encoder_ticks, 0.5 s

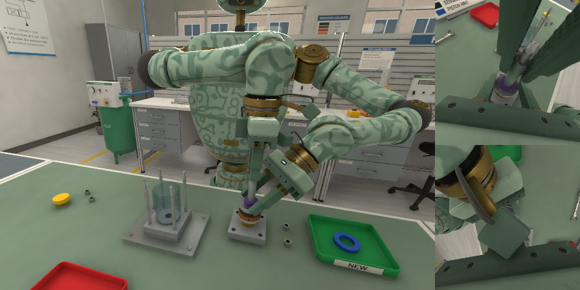R joints 94 -9 -83 65 120 -117 13, 491 104 153, 1 -1 -100, 99 17 1, 15. L joints 59 52 -69 113 87 -49 0, 491 104 81, 30 -68 -67, -91 -41 1, 47. Torso joints 289. Base. Camera 858 111 351, -91 -21 -37, -24 97 2
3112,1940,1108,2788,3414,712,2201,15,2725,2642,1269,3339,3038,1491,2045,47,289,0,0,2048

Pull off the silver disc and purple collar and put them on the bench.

3107,1941,1104,2790,3405,716,2200,0,2736,2647,1274,3349,3051,1486,2051,37,289,0,0,2048
